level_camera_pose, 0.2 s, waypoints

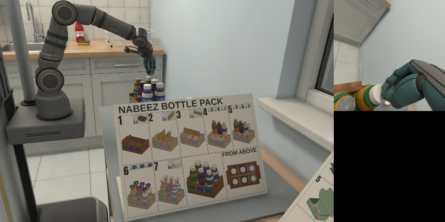R -78 352 1298, 0 100 0, 44 0 90, 0, tips 13 36 101, 17 45 103, 4 47 103. Base. Camera 540, 1 39 92, 100 -2 0
R480588575500600500544500590000t500500500i500500500m500500500 B500500500

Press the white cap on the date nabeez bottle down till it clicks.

R480585575500600500544500590007t500491503i501507502m499505502
